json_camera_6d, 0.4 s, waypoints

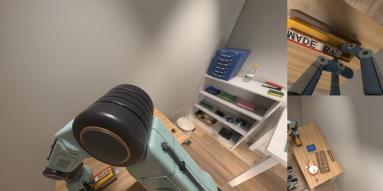R -277 440 473, 0 82 58, -87 28 -40, 37, tips 0 29 102, 21 13 147, -22 13 148. Base. Camera 707, 0 -82 -57
{"arm": {"position": [-0.277, 0.440, 0.473], "rotation": [0.493, 0.503, -0.710, -0.870, 0.281, -0.404], "gripper": 0.037, "thumb": [0.000, 0.029, 0.102], "index": [0.021, 0.013, 0.147], "middle": [-0.022, 0.013, 0.148]}, "base": [0.000, 0.000, 0.000]}

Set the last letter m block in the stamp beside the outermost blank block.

{"arm": {"position": [-0.275, 0.429, 0.469], "rotation": [0.493, 0.503, -0.710, -0.870, 0.281, -0.404], "gripper": 0.037, "thumb": [0.000, 0.029, 0.102], "index": [0.021, 0.013, 0.147], "middle": [-0.021, 0.013, 0.147]}, "base": [0.000, 0.000, 0.000]}
